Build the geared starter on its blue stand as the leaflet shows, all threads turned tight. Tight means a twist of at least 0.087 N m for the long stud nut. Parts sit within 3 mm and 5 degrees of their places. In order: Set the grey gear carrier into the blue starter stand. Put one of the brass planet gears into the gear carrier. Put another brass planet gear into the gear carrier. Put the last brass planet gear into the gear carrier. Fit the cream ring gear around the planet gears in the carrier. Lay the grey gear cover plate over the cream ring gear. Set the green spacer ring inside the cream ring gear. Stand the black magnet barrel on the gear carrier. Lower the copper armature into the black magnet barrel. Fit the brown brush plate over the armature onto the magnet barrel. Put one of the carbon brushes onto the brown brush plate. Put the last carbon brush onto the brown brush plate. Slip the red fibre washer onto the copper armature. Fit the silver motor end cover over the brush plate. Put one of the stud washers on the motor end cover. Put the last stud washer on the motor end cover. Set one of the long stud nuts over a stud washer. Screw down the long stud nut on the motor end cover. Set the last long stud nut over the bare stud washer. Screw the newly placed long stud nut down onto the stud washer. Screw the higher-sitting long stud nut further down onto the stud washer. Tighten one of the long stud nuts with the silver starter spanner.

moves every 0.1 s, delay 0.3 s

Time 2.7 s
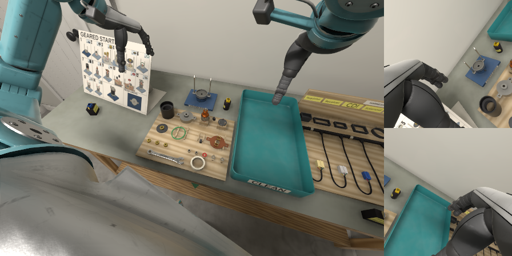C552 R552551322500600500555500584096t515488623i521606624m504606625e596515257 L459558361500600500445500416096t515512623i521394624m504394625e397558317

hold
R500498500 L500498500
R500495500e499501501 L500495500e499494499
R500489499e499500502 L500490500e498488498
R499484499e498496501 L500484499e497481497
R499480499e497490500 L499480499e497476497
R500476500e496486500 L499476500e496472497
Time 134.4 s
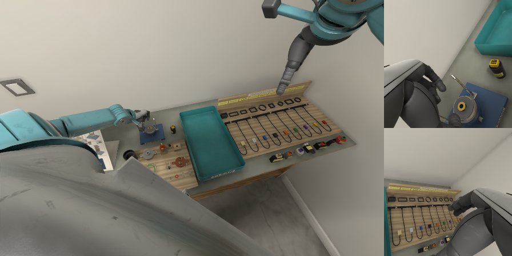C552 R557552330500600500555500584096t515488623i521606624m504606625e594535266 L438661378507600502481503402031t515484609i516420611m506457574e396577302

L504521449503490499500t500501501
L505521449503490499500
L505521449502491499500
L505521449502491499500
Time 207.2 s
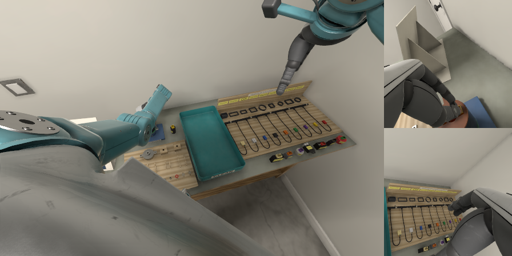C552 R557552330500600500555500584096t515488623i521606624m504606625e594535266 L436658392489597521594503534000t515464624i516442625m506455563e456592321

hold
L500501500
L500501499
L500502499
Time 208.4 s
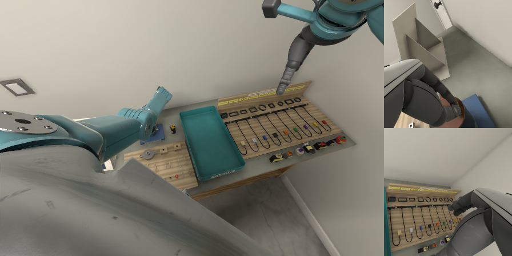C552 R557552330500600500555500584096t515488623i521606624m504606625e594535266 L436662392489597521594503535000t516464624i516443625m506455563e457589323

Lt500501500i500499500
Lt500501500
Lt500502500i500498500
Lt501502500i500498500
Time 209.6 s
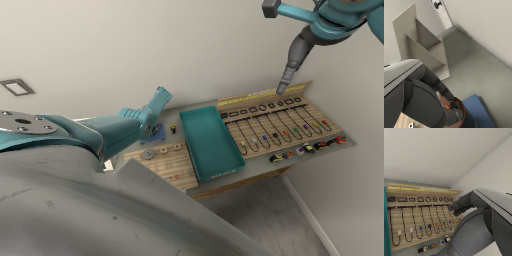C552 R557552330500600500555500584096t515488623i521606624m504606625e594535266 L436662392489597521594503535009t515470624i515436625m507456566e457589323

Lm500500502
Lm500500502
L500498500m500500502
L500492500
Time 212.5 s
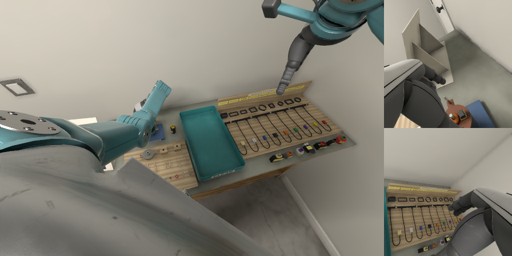C552 R557552330500600500555500584096t515488623i521606624m504606625e594535266 L436653392489597521594503534072t515513623i515394624m507456574e455593320

L520514466497517501500t500490499i500511487
L521515466496517501500t500491494i501511485
L521516466496517500500t500489487i501511489e490516464
L521515466496517500500t500488483i501510494
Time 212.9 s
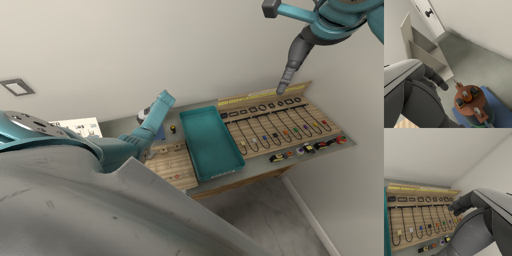C552 R557552330500600500555500584096t515488623i521606624m504606625e594535266 L443657381493598519599504516051t515501625i515413621m507456574e454603307

L520515466496517500500t500490487i501509499
L521514467496516500500t501488493e486507471
L521515467496516500500t501490498i500504500e479503478
L521515467497517501500t500496499i500501499e475501484
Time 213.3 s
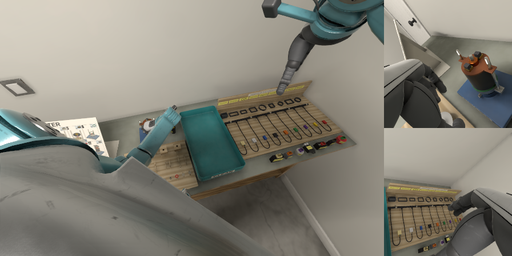C552 R557552330500600500555500584096t515488623i521606624m504606625e594535266 L452664366496599515599505491029t516486611i516427608m507456574e450610291

L520515466496517500500t500500499i501503498m500500499e480501483
L520515466496517500500t500503500i500501500m500500501e487501480
L521515466496516500500t501497500e492501479
L522515466496516500500e494500481
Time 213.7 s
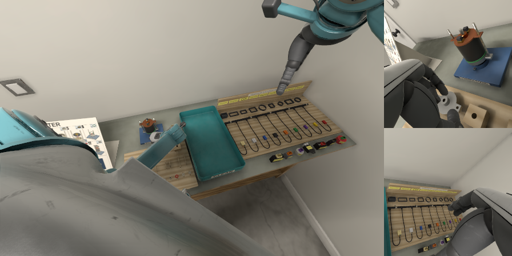C552 R557552330500600500555500584096t515488623i521606624m504606625e594535266 L461670352498599511594505467017t516477607i517432608m507456574e443612281

L522514467496517500500t501495500e492499485
L521515467496517500500t500498499i500503499m500500499e490499490
L520515467496517500500t500499500i500500499m499500500e490499494
L520514467497516500500i500499500e493499494
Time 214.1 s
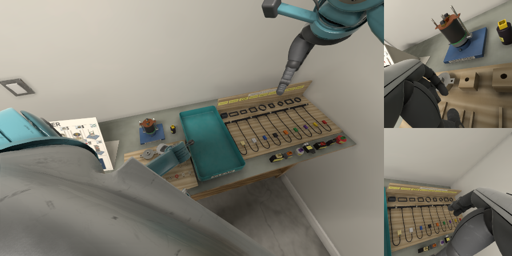C552 R557552330500600500555500584096t515488623i521606624m504606625e593535266 L469676338500600505584503445015t517475607i517433608m507456575e439612273

L517512473497513500500i500499500
L512509480498510500500
L507504490
L502502496499502500500
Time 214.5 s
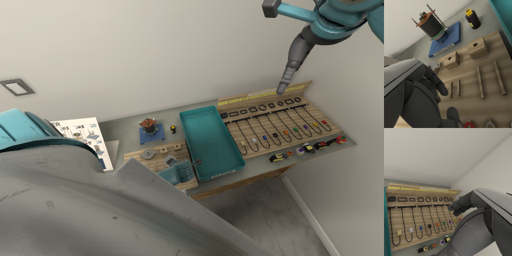C552 R557552330500600500555500584096t515488623i521606624m504606625e594535266 L478682324500600501568500427014t517474607i517433607m506456574e435612270

hold
L500500500
hold
L500504500
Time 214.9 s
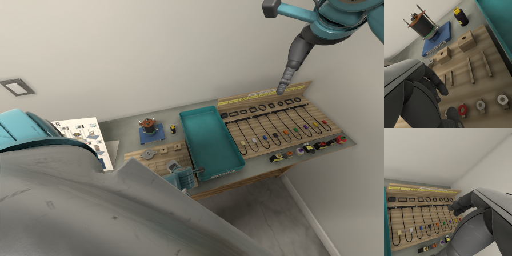C552 R557552330500600500555500584096t515488623i521606624m504606625e594535266 L480684320500600499563499422014t517474607i517433607m506456574e435612268

L500511500501500501500
L500517499
L501519499e507501505
L501517500501500500500e504501509
L500512500e501500510
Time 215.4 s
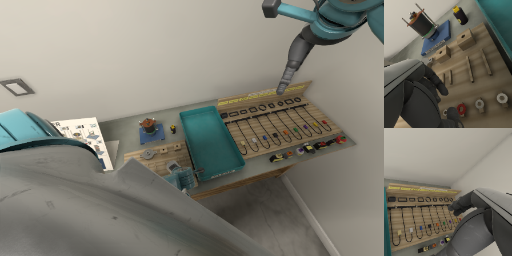C552 R557552330500600500555500584096t515488623i521606624m504606625e594535266 L480686320499600499563500422014t517474607i517433607m506456574e436612268

L499506500e500500507
hold
L500501500
hold
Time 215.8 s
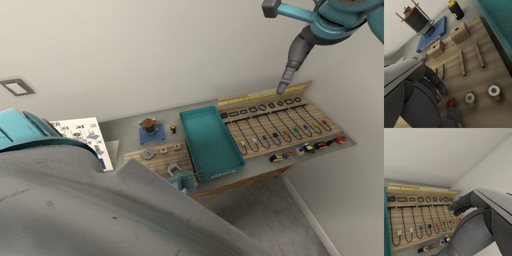C552 R557552330500600500555500584096t515488623i521606624m504606625e594535266 L481692319499600500563501422014t517474607i517433607m506456574e438612271

hold
hold
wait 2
L500501499
hold
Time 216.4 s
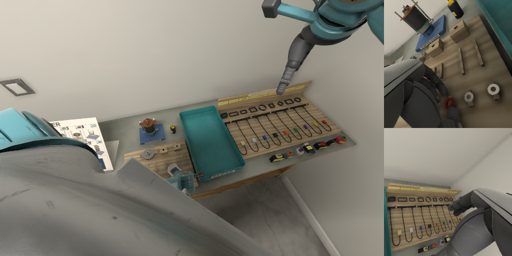C552 R557552330500600500555500584096t515488623i521606624m504606625e594535266 L481693319499600500563501422014t517474607i517433607m506456574e438612272

hold
hold
L501501500
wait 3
Lt500495500i500505501
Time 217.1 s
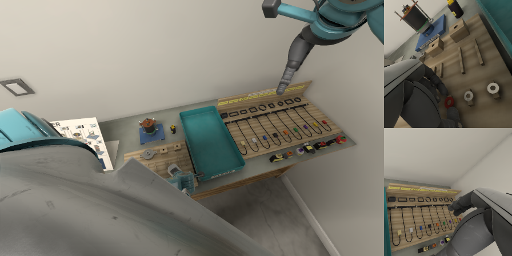C552 R557552330500600500555500584096t515488623i521606624m504606625e594535266 L481694319499600500563501422014t517474607i517433607m506456574e438612272

hold
Li500505500
Lt500501499i500501499
L499501500t501499498i501503498m500500498
Lt501498498i501504498m501500497
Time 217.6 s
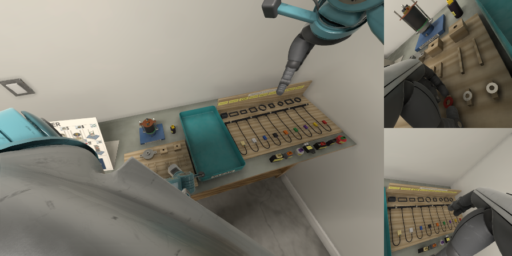C552 R557552330500600500555500584096t515488623i521606624m504606625e594535266 L481694319499600500563501422010t517471607i517435609m506456574e438612272

Lt501497498
Lm500500497
L500501500t500497499m500500497
Lm500500497
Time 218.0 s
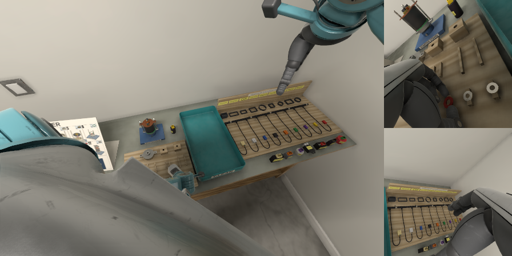C552 R557552330500600500555500584096t515488623i521606624m504606625e594535266 L481694319499600500563501422010t518471606i518436608m506456572e438612272

Lm500500497
hold
Lm500500497
hold
hold
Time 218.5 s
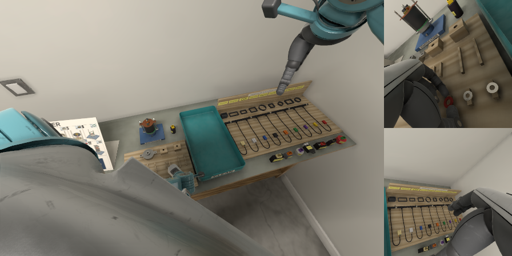C552 R557552330500600500555500584096t515488623i521606624m504606625e594535266 L481694319499600500563501422010t518471607i518436608m506456567e438612272

Lt500499499i500502499
Lt500501500i500501500m500500501
Li500499500
Lt500502500i500498500
Lt500503500i500497500
Li500497500
Lm500500502
Lm500500505
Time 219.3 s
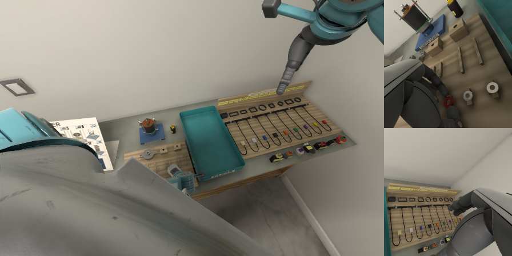C552 R557552330500600500555500584096t515488623i521606624m504606625e594535266 L481694319499600500563501422012t518473606i518435608m506456566e438612271

Li499499500m500500506
Lm500500505
L500501500501500500500m500500503
L500502500m500500502
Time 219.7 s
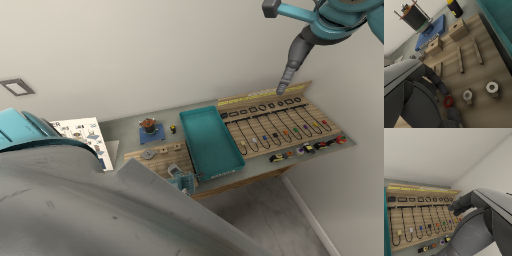C552 R557552330500600500555500584096t515488623i521606624m504606625e594535266 L481694319499600500563501422015t518475606i518432608m506456570e438612272

L500502500501500501500
hold
L500501500
L500502500501500500500t499499500
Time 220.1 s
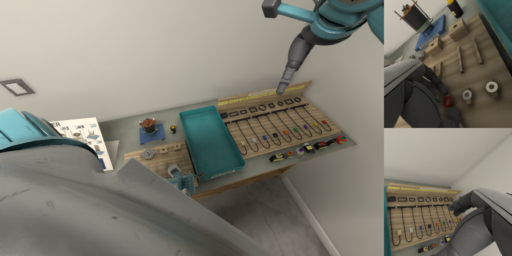C552 R557552330500600500555500584096t515488623i521606624m504606625e594535266 L481695319499600501563502422016t518475606i517432608m506456574e439612271

hold
hold
Li500501500
hold
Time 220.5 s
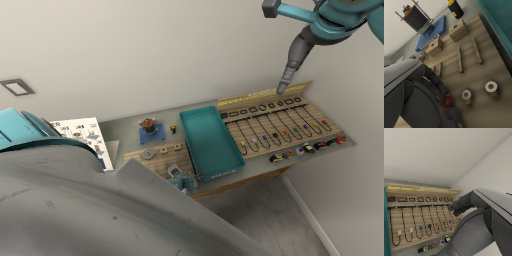C552 R557552330500600500555500584096t515488623i521606624m504606625e594535266 L481695319498600502563503422015t517474606i517432608m506456574e439612272

hold
L500500500
L499498500500500501500
L499496500t500500501
L500495500
L500496500
Lt500500499
hold
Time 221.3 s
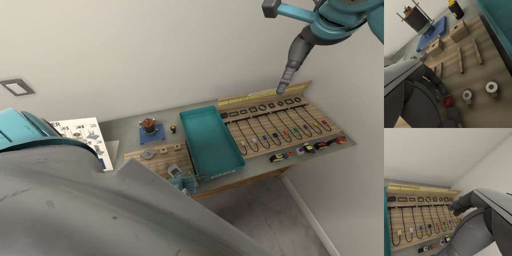C552 R557552330500600500555500584096t515488623i521606624m504606625e594535266 L481694319498600502563503422014t517474606i517432608m506456574e439612271

hold
hold
L500499500
hold
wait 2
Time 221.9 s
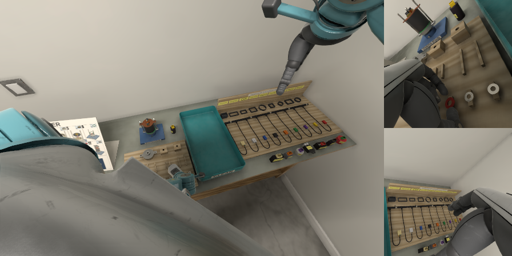C552 R557552330500600500555500584096t515488623i521606624m504606625e594535266 L481693319497600503563504423014t517474606i517432608m506456574e439612271

Lt501496500i501505500
hold
Li501505500
Lt500497500i500505500
Li500505500
